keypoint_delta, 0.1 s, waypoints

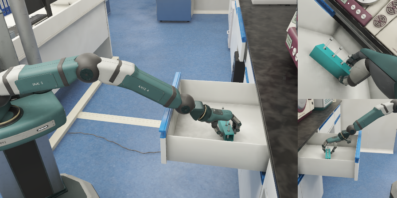R 273 717 858, 34 94 2, 94 -34 3, 35, tips 15 21 124, 21 70 125, 4 70 125. Camera 749, -3 54 84, 100 5 0

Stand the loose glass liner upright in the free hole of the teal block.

R487501505514494499486505498t500503500i500498500m500499500
